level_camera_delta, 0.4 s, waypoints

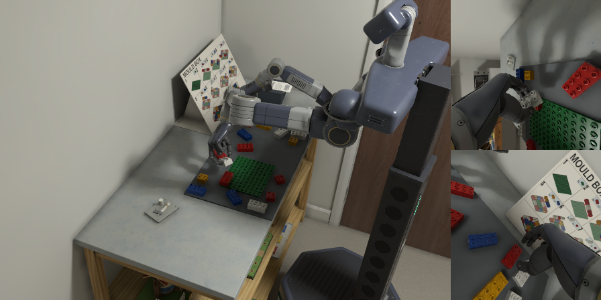R 119 1188 1794, 0 100 0, -100 0 8, 40, tips 15 20 125, 24 74 126, 7 74 125, -10 40 66, -21 39 60. L 31 1190 1461, 36 83 -41, 88 -16 45, 26, tips 15 -27 124, 23 -68 125, 6 -68 125, -10 -41 57, -22 -41 52. Base. Camera 1269, 2 62 79, 100 -3 0

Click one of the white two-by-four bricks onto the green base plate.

R500501500500517500501t500501500i500499500m500500500r500499500l501500500 L511498504519529502485t502472490i499514496m500515494r500498499l500500500 B500500500
